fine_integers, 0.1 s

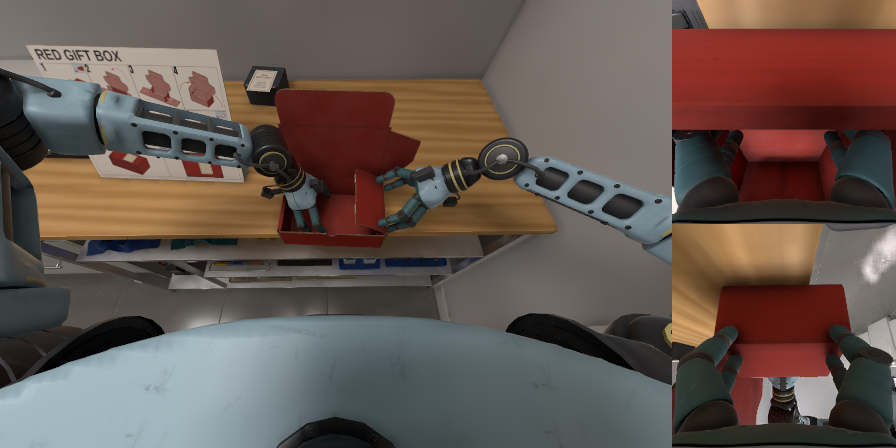R 389 -118 926, 4 74 -67, -100 5 0, 96, tips 18 -56 131, 19 56 131, -19 57 130, -19 -58 131. L 402 41 862, -2 -33 -95, 100 -6 0, 97, tips 18 56 131, 19 -57 131, -19 -56 131, -19 56 131. Base. Head 0 63. Camera 113 -1 1359, 46 0 -89, -1 -100 0
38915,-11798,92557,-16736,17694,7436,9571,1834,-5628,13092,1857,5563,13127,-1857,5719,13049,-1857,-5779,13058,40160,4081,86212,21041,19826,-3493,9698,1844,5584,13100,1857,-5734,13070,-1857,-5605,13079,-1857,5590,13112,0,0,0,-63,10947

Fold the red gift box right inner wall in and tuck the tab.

38999,-11529,92412,-16799,17761,7386,9578,1840,-5572,13149,1857,5569,13119,-1857,5590,13156,-1857,-5536,13161,40102,4000,85326,20815,19703,-3883,8200,1854,5521,13130,1857,-5334,13270,-1857,-5618,13069,-1857,5537,13072,3,1,1,-54,10930
